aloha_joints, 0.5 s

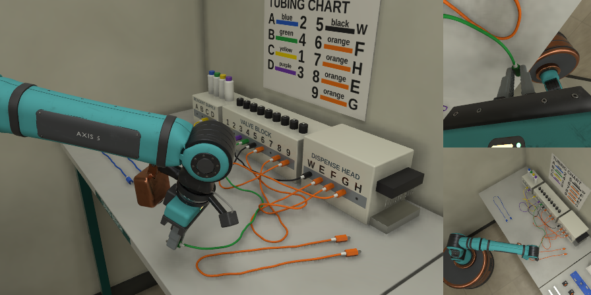R joints 49 19 84 7 98 -162, 546 -511 898, -15 35 -93, -92 -40 0, 13. Camera 196 -1045 1384, 61 68 -42, 73 -68 -3
[0.848, 0.331, 1.464, 0.118, 1.711, -2.830, 0.12]

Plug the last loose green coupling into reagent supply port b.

[0.765, 0.279, 1.432, 0.346, 1.743, -2.310, 0.00]
